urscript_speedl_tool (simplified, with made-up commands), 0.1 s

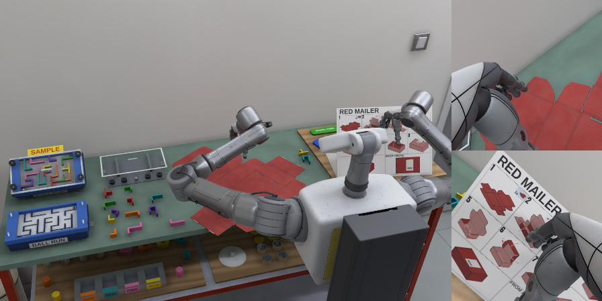R 678 1052 1636, 0 100 0, -26 0 97, 104, tips 9 -10 133, 25 112 135, 7 113 135, -11 113 131. L 83 1114 1629, 0 100 0, 26 0 -97, 104, tips 9 10 133, 25 -112 135, 6 -113 135, -11 -113 131. Base. Camera 1274, 1 57 82, 100 -1 0

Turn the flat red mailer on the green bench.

right: speedl(in_tool([0.001, -0.001, -0.001, -0.01, 0.00, 0.00]), a=5)
right: rq_move(0)
right: set_thumb([0.000, 0.000, 0.000])
right: set_index([0.000, 0.000, 0.000])
right: set_middle([0.000, 0.000, 0.000])
right: set_ring([0.000, 0.000, 0.000])
left: speedl(in_tool([0.001, 0.001, 0.002, 0.00, 0.01, 0.00]), a=5)
left: rq_move(0)
left: set_thumb([0.000, 0.000, 0.000])
left: set_index([-0.010, 0.000, 0.000])
left: set_middle([0.000, 0.020, 0.000])
left: set_ring([0.000, 0.000, 0.000])
set_base([0.000, 0.000, 0.00])
